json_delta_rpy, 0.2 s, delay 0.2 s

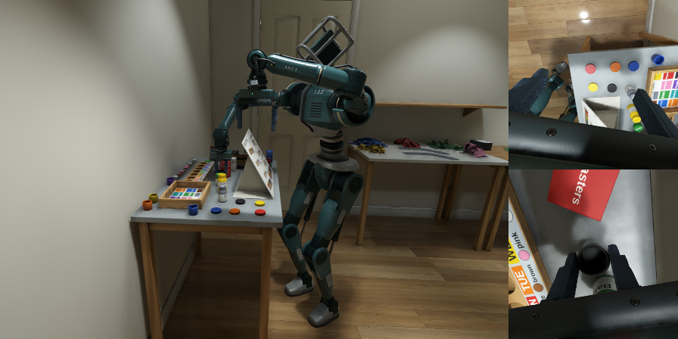R 478 -268 837, -7 -15 -99, -88 47 -1, 38. L 534 269 1160, 0 1 -100, 71 -71 0, 110. Base. Camera 948 1125 1299, -41 -86 -29, -90 43 2

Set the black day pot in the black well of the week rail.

{"right": {"position": {"x": 2.0, "y": -28.3, "z": 32.2}, "rotation": {"roll": 0.2, "pitch": 0.0, "yaw": 3.0}, "grip": 0.31}}
